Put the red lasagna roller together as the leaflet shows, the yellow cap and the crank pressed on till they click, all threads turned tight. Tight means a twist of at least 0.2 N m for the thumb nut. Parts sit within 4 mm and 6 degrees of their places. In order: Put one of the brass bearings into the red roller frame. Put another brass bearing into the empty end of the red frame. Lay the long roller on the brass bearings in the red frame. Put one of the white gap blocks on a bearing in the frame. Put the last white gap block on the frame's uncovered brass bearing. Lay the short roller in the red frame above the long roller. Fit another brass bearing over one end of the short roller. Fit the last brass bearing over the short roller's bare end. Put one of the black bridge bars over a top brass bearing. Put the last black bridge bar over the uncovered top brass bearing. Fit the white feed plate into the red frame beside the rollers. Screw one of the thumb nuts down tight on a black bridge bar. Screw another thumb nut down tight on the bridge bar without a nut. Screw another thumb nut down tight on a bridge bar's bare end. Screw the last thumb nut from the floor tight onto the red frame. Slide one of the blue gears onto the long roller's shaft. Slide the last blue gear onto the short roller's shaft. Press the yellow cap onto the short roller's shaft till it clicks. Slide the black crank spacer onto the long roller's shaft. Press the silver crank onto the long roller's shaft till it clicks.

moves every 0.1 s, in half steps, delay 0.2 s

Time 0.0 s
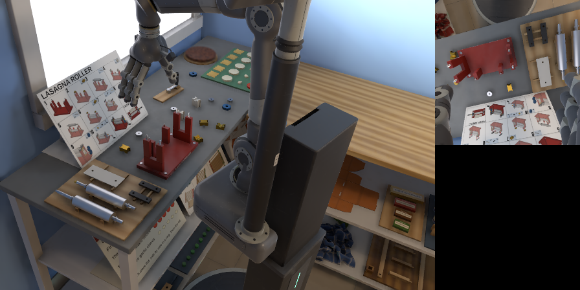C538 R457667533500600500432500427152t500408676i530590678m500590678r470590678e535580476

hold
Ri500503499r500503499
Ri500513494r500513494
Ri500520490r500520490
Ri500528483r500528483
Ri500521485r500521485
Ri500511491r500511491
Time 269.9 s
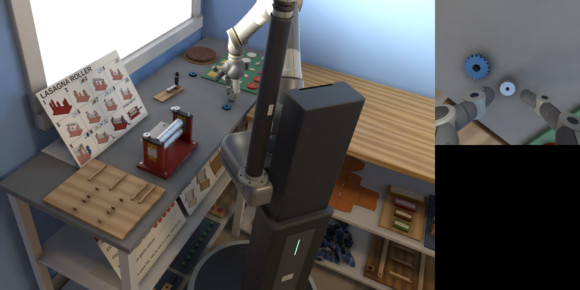C538 R531745657500600500471500596037t500469676i530625657m500529678r470624657e560610588

R500512500
hold
hold
Rt500504500m500496500
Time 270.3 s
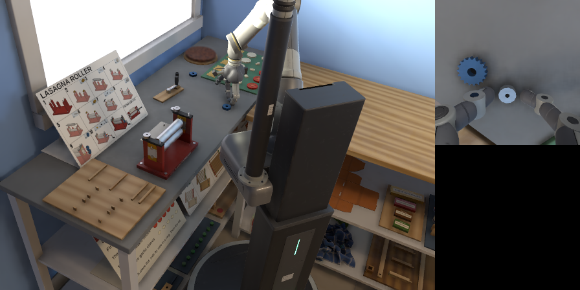C538 R531747657500600500471500596037t500469676i530625657m500529678r470624657e560612589

Rt500505500m500495500
Rm500495500
Rt500505500m500495500
Rt500505500m500495500
Rt500505500m500495500
Rt500505500m500495500
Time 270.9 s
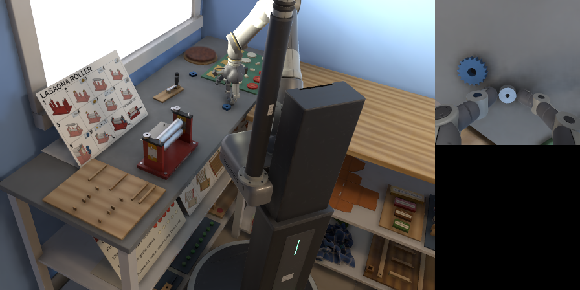C538 R531747657500600500471500596024t500475676i530625657m500522678r470624657e560612589

Rt500502499m500496498
Rt500507497i500496504m500488495r500495504
Rt500512495i500493506m500480492r500493506
Rt500514495i500493506m500479492r500492506
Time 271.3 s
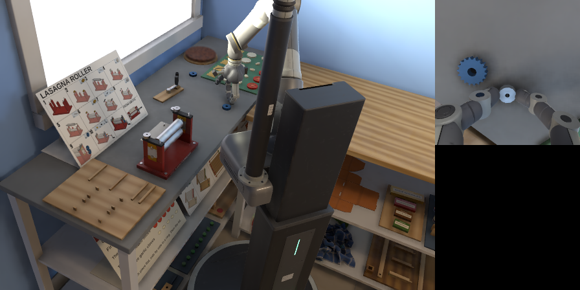C538 R531747657500600500471500596021t500477676i530625657m500520678r470624657e560612589

Ri500492506m500479492r500492506
Ri500492506r500492506
Ri500492506r500492505
Ri500492505r500492505
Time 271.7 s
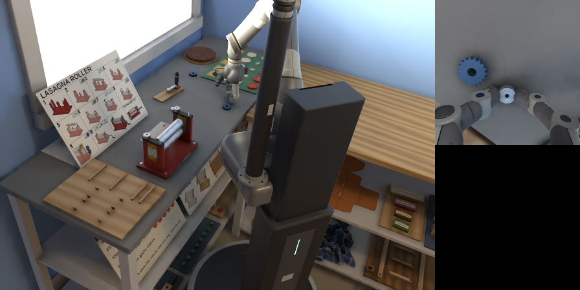C538 R531747657500600500471500596018t500477675i530614665m500519677r470613666e560612589

R500498500t500514495i500492505r500492505
R498482498i500493504r500492505
R497466493500496500500i500493504r500492504
R492462482500480500500r500491504
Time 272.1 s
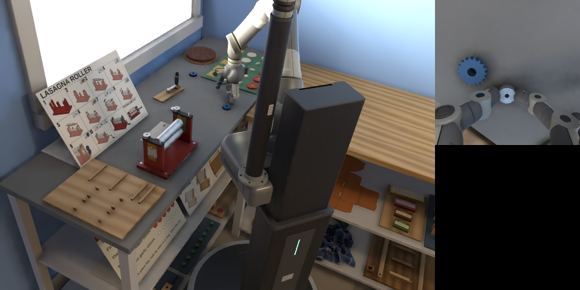C538 R531746657500600500471500596018t500477675i530605672m500519678r470604672e560611588

R482462468500460500500
R474458451500440498500i500497501r500496502e514466464
R467450436500426498500
R463444425498416500500i500497501
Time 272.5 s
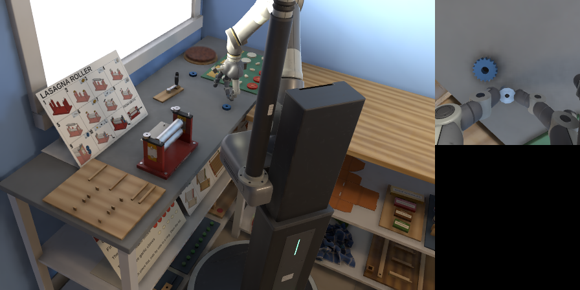C538 R527737650500600501445500583018t500478675i530599675m500519678r470595676e562604582

R460442420498410500500i500496501
R458442419498408500500
R458440419498408500500
R460440420496410499500
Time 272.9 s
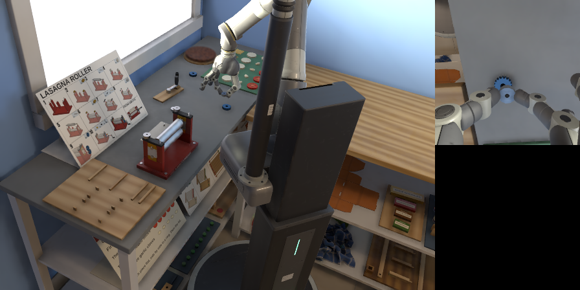C538 R518724632500600501404500530018t500478675i530595676m500519678r470594676e564594568

R460440420496410499500
R458442419498410500500
R456446419498408500500
R454456417498408500500
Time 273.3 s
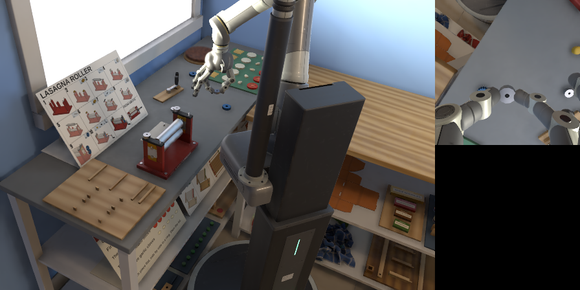C538 R509711614500600501408501461018t500478675i530594676m500519678r470594676e565586553

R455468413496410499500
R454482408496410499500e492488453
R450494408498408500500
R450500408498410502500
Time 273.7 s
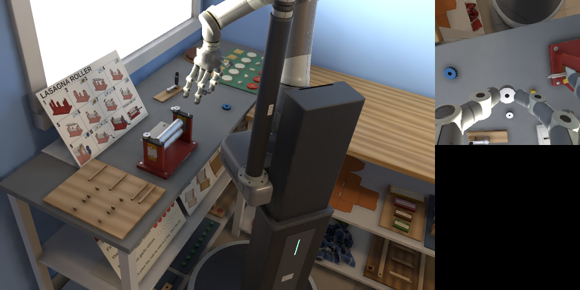C538 R500704595501600501456501410018t500478675i530594676m500519678r470594676e562582539

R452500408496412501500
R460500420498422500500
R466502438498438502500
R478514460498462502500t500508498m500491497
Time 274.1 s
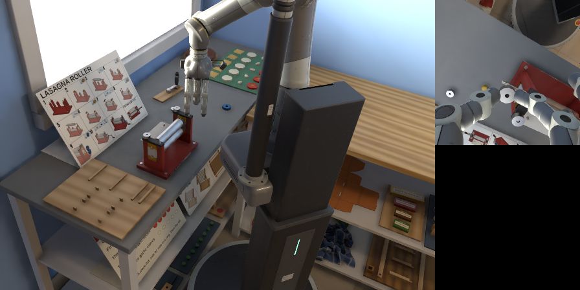C538 R491704577501600500515500401006t500482674i530594676m500512675r470594676e559581530

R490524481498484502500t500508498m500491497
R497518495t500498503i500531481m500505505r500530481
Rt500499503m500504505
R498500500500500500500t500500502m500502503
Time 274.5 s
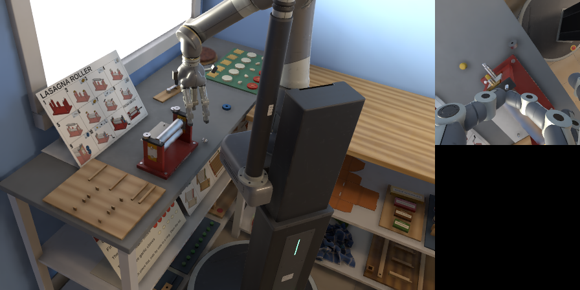C538 R487707570500600500539500408000t500486674i530602673m500506674r470601673e559581534

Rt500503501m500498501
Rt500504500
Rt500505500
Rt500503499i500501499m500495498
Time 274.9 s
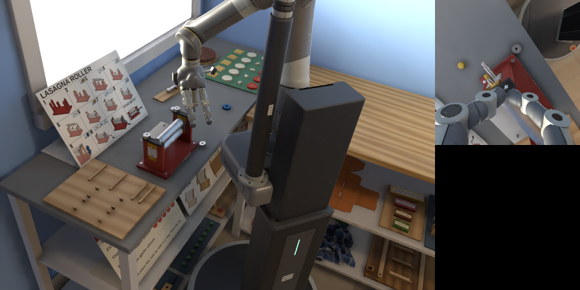C538 R487707570501600500539499408000t500487676i530623658m500508678r470624658e559581535

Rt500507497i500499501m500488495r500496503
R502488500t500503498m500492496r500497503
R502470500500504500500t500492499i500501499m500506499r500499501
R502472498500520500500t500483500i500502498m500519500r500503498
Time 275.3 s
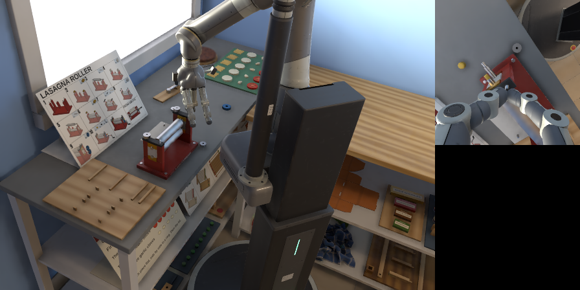C538 R487707570501600500539499408000t500489676i530623659m500507678r470622659e559581533

R502486498498540500500t500482501m500521501
R506496501498562500500t500486501i500503497r500504496
R510500502498580500500t500493500
R509500498498590502500
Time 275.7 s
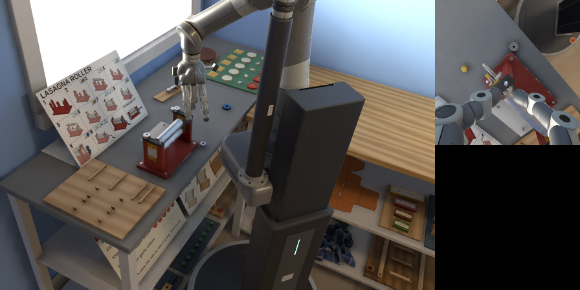C538 R487702570500600499510499401031t500472676i530622659m500526678r470622659e557580524

R508500500496594501500r500504496
R510500500496596501500e485500466
R510500502498596500500e474502449
R508500500498596500500
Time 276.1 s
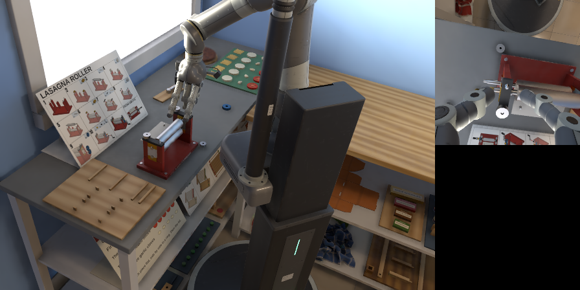C538 R489702570498600497442496419036t500469676i530622659m500529678r470622660e554580518

R509500498496596499500
R510500500494592499500e463510451
R508500500494588499500e466510460
R508500502494586499500e484506480
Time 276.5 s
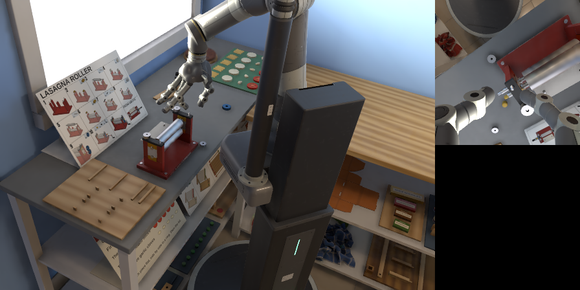C538 R491702570496600496402496480036t500469676i530622659m500529678r470622660e546582506

R508498502494586499500e499502494
R510498502494586499500e503500497
R508500500494586499500e503498497
R509502498494586499500e503500495
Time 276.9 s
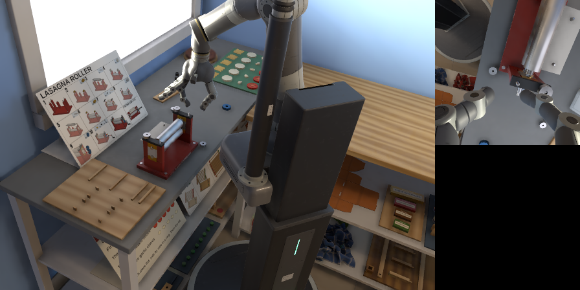C538 R493702570495600495408497538036t500469676i530622659m500529678r470622660e544583503

R510500500492586498500e500502492
R508498500492588498500e499502494
R506500499493586496500e495502493
R508502500491582496500e497502497
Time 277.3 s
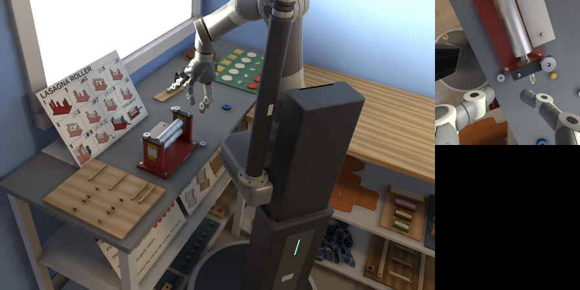C538 R495702570492600494452502588036t500469676i530622659m500529678r470622660e544583501

R508500500491584496500e495502497
R508500502491586496500e497500495
R508500502491586496500e502500498
R508500500491586496500e506500499
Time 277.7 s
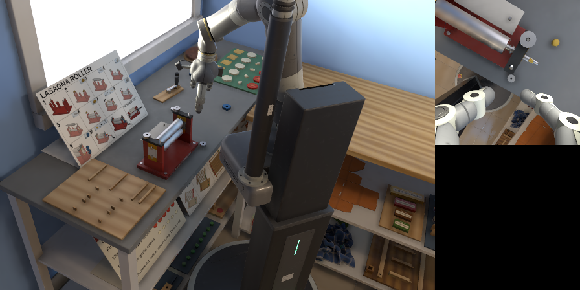C538 R496702570491599493525509596036t500469676i530622659m500529678r470622660e543583500

R508500500491586496500e506498499
R508500500491586496500e506498499
R508500500489586496500e508498502
R508500502489584496500e511498506
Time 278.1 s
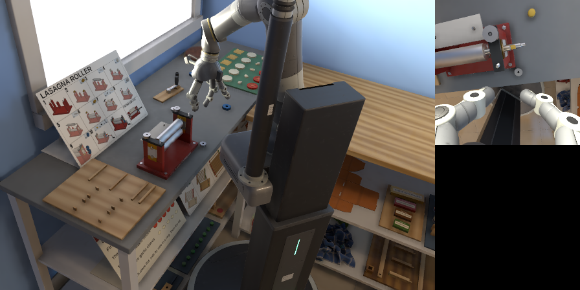C538 R498702570489599492580514558036t500469676i530622659m500529678r470622660e544583500

R508500502489582494500e503500503
R508500500487582493500e498500500
R508500500487584493500e500500500
R508502500487586493500e500500500
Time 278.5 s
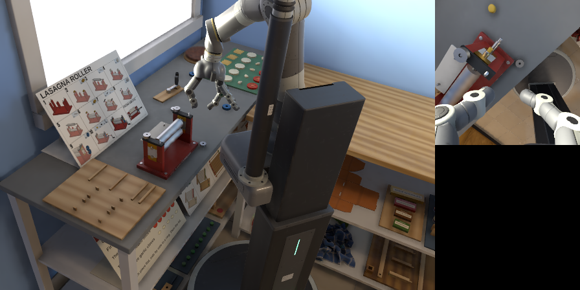C538 R500702570488599491599513504036t500469676i530622659m500529678r470622660e545583500

R506506499487584495500e498500500
R506512501489580496500e495500503
R508526502489574494500e508494522
R508538500491560496500e523490544
